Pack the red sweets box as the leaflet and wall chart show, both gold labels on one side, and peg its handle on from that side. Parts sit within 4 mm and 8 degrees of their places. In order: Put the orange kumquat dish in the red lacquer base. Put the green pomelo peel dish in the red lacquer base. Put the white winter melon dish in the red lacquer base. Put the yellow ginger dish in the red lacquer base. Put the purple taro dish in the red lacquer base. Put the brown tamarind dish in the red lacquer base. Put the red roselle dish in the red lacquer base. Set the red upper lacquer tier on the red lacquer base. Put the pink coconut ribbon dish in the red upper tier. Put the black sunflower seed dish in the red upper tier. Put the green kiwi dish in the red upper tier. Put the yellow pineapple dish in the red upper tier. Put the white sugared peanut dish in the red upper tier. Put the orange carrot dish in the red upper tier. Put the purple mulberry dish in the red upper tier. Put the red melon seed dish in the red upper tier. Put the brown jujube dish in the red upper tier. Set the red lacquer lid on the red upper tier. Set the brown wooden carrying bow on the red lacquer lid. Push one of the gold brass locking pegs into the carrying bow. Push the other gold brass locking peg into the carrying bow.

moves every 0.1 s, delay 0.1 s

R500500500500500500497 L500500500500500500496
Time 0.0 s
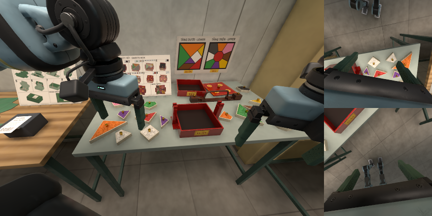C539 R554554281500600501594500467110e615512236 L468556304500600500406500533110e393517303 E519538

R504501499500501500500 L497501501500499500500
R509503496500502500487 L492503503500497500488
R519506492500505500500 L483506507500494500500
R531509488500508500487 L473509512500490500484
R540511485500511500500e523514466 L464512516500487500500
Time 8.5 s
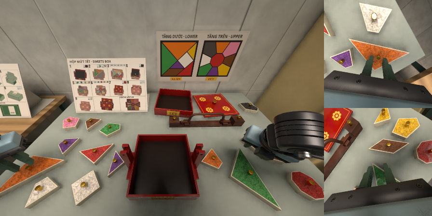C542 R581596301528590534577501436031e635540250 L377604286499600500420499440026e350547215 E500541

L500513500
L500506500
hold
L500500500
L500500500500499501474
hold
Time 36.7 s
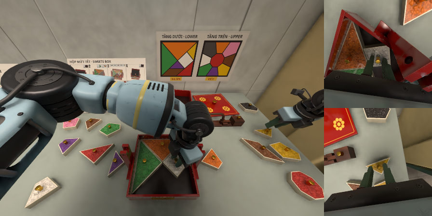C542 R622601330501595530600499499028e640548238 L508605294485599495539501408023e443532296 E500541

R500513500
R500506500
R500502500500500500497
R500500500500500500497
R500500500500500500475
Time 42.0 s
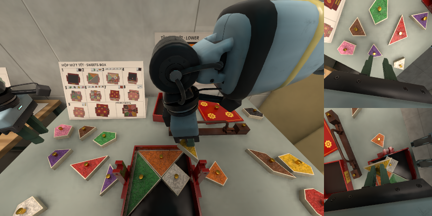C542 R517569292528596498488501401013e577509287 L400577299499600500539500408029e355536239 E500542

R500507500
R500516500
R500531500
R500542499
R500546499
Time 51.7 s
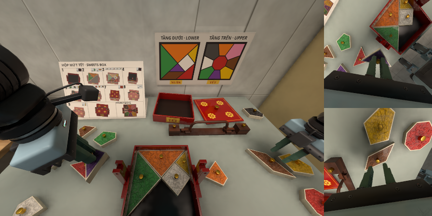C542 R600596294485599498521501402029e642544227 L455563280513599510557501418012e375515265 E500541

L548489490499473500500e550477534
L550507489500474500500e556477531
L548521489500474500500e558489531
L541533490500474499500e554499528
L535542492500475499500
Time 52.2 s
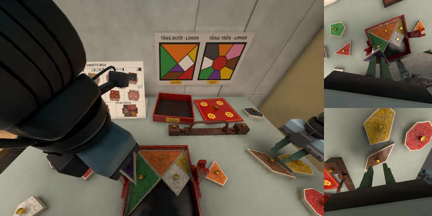C542 R600596294485599497521501402029e642544227 L480563275506599515589501455012e404507282 E500541

L529548494501476499500
L524551494500477499500
L520549495500479499500
L516546496500483499500
L510540498500490499500
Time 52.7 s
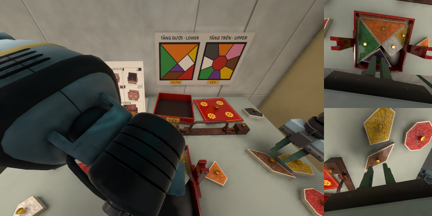C542 R600596294485599498521501402029e642544227 L494588272500598517600500495012e428514291 E500541

L503533499
L500524500500499500500
L500518500e506507503
L500509500
hold
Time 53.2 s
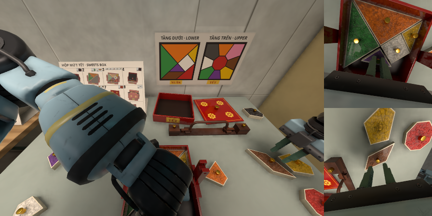C542 R600596294485599498521501402029e642544227 L496603272500599517600500502012e432520294 E500541

hold
L500500500
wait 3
L500500501
L500501502
L500502503500501500500
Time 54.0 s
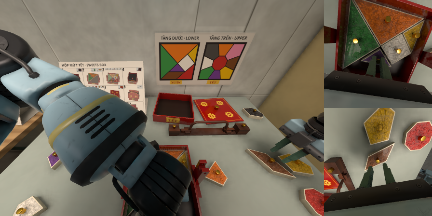C542 R600596294485599498521501402029e642545227 L496603272500599517600500502012e432520294 E500541

L500503503
L500504502
L500504500
L500503500
hold
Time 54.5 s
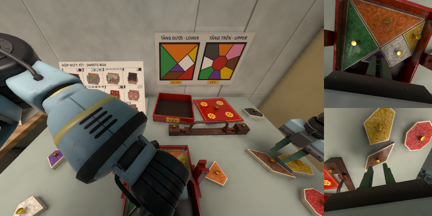C542 R600596294485599498521501402029e642544227 L496605273500599517600500501012e432521294 E500541

hold
hold
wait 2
L500500500501500500510
hold
L500501500500500500500
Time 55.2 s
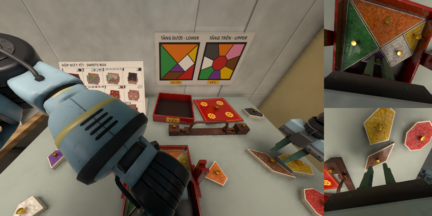C542 R600596294485599498521501402029e642545227 L496605273500598518600500501022e433521294 E500541

hold
L500500500
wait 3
R500504500
R500510500500500500497
R500517500
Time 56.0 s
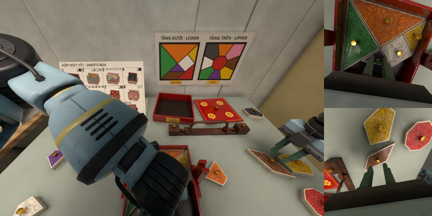C542 R600597294485599498521501402029e642545227 L496605273500598518600500501022e433521294 E500541

R500521500
R500519500
R500513500
R500506500
hold
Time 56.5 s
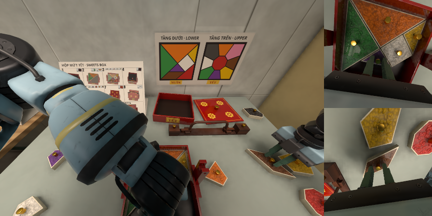C542 R600606294485599497521501402026e642546227 L496605273500598518600500501022e433521294 E500541

hold
R500500500500500500475
hold
hold
hold
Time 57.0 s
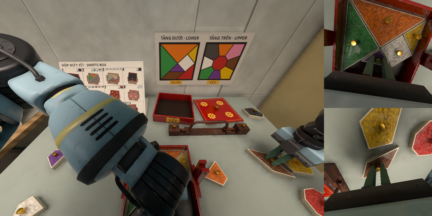C542 R600606294485599497521501402013e642546227 L496605273500598518600500501022e433521294 E500541

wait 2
R500493500 L500493500
R498484499 L500484500
R490472497500497500500 L499471500499501500500
R481462494500493500500 L496460500498503500500
R473456492500490500500 L488454503498504500500e472476488
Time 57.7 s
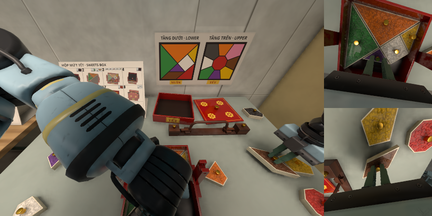C542 R597598293485599497524501403013e642544228 L495596273500599517600500500022e428516292 E500541

R468455491499488500500 L478455505497505500503
R466457490499487500500 L466465509496505501500
R463458489499487500500e492479523 L455476512496505501500
R460461489500487500500 L449488514497505500500
R456466488500486500500 L448496514498504500503
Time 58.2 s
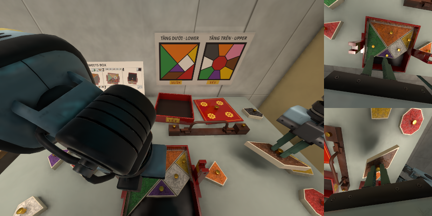C542 R579575288486599494545501411013e639536239 L478578277501599511600500491025e400513283 E500541

R452475486499486501500 L448501514497504501500e444517473
R450482485499487501500e480476534 L448503514497504501500e448519469
R448489485500487501500e476476535 L448508514498504501500e452522467
R446494484500487500500e471477538 L449514514498504501500e457524467
R445498484500487501500e466479539 L452521513497504501500
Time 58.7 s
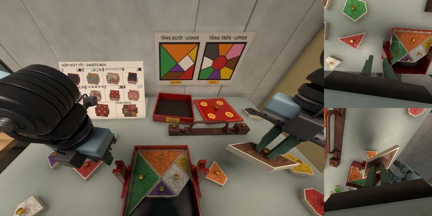C542 R552564280488599490566500425013e627523259 L450580284501600506599500483028e372524266 E500541

R445500485500487501500e461480539 L455526513498504501503
R446501485500488501500e456482538 L461531511498504501500
R446504485500488501500e451483536 L468531509498504501500
R446510486499487501500e448489535 L478525506
R448517487499486501500e445494532 L487516503500501501500
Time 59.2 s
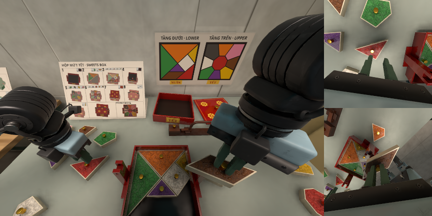C542 R523565272491599488582500443013e602514279 L429595289500600501597500476031e361536254 E500541

R451524488500486501500 L494507502500501501500
R454530490500487501500
R458538489500487501500
R463541489500487501500e452517518
R469542490500489501500e458519514
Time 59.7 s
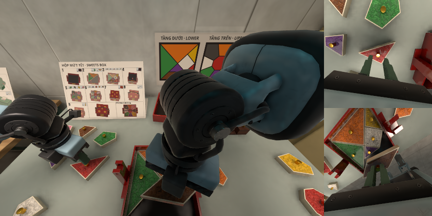C542 R499580265495599485594500465013e574518292 L427597290499600501597501475031e360537253 E500541

R476540493500491501500e467521511
R486532496e480517507
R495521500
R500510501
hold
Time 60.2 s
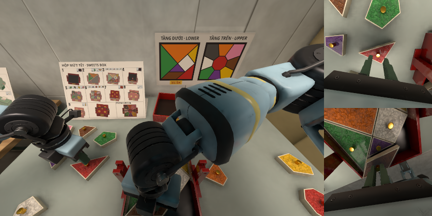C542 R490597262496599484597500475013e564526295 L427598290499600501597501475031e360537253 E500541

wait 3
R500500500
hold
hold
R499500499
R498500498501499500500
R498501497501499501500
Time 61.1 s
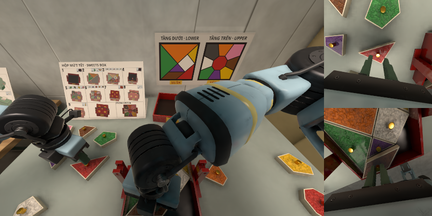C542 R490597262495599485597501475013e563526295 L427598290499600501597501475031e360537253 E500541

R499503497
R499505499
R500505500
R500505500
R500505499
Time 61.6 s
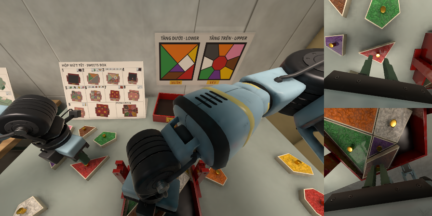C542 R490599261495599485597502476013e563527296 L427598290499600501597501475031e360537253 E500541

R500505499
R500505500
R500505500
R500505500
R500505500
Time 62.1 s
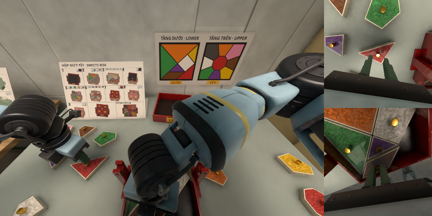C542 R490602261495599485597502476013e562529296 L427598290499600501597501475031e360537253 E500541

R500505500
R500505500
R500504500
R500503500
hold
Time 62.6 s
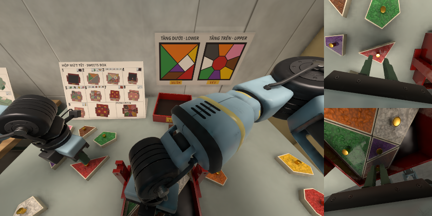C542 R490605261495599485597502476013e562530296 L427598290499600501597501475031e360537253 E500541

hold
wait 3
R500500500500500500510
hold
hold
hold
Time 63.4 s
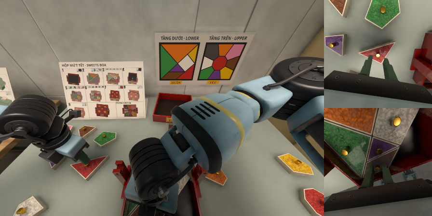C542 R490605261495599485597502476023e562530296 L427598290499600501597501475031e360537253 E500541

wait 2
L500505500500500500497
L500510500
L500517500
L500521500
L500519500
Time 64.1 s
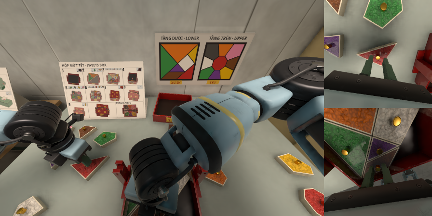C542 R490605261495599485597502476023e562530296 L427604290499600501597501475028e361539254 E500541

L500513500
L500506500
hold
L500500500500500499497
L500500500500500499472
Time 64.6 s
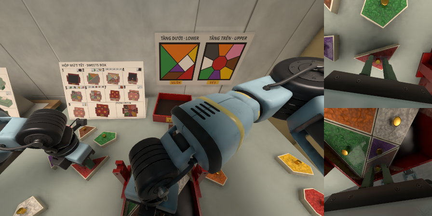C542 R490605261495599485597502476023e562530296 L427608290499600501597501475025e361541254 E500541

L500500500500500500500
hold
hold
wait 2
R500493500 L500494500
R502485501500501500500 L501486500
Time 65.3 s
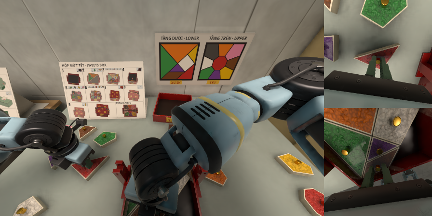C542 R490605261495599485597502476023e562530296 L427607290499600501597501475013e361541254 E500541

R510474504501503500500e516481495 L506474498500498500500
R520465507501505500500e528477492 L512465496500497500500e506483505
R528459510501507499500e538474488 L519458494500495500500
R534460513502508499500 L525455492500494500500
R539464515502509499500 L528456491500494500500
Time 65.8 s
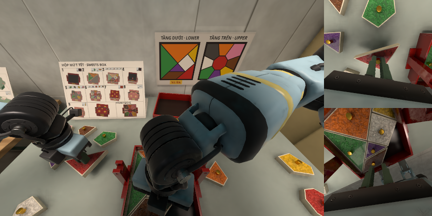C542 R499587265494599488595502467023e578518291 L433590288500600501598500481013e364531258 E500541

R543470516502509499500 L529458491499493500500
R547477518502509498500 L533461490499493500500
R549484519502509498503e552499472 L538467489500493500500e529468521
R552490520502509498500e552504469 L543473488500493500500e536468523
R553496520501509498500e549511468 L546480486500493500500e539471523
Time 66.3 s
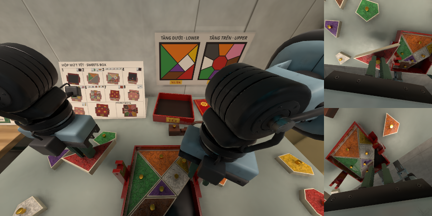C542 R523574274494600493588502452026e607517277 L451570283500600502600500493013e378516269 E500542

R553499521501509498500e545515466 L548488485500493499500e543477524
R553500520502508498500e541516465 L549495485500493499500e546489527
R553500520502508498500e536517464 L550501485499493499500e550493527
R553501521502508498503e531517465 L550507485499493500500
R553501521502509498500e526516466 L548513485500493500500
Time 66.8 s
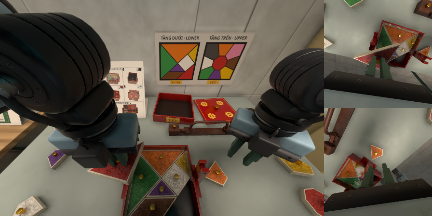C542 R552573284495600496579501439026e628526258 L477566275500600501600500506013e405507282 E500541

R553501520502509498500e521515468 L546520486500493499500
R553500521502508498500 L542527487500493499500
R553501521501508498500 L539532489500493499500
R550503520501508497500 L536536490501493499500
R545504518501508497500 L532539491501494500500
